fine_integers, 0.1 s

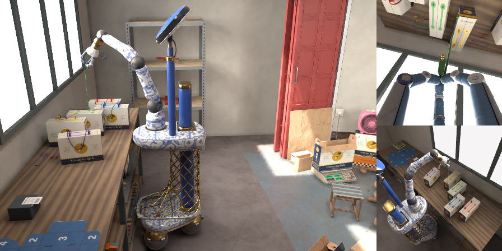R 547 -119 578, 57 -12 -81, 32 94 9, 0, tips 0 -7 133, 9 7 134, -6 3 134. Base. Camera -28 2340 1039, -6 -93 -36, -100 7 -1
54691,-11922,57826,4461,24798,-235,10,0,-657,13311,914,661,13357,-564,280,13356,0,0,0

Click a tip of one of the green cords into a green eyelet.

54561,-16803,57719,5693,24366,-741,0,0,-42,12925,100,28,12735,264,-201,12665,3,12,1
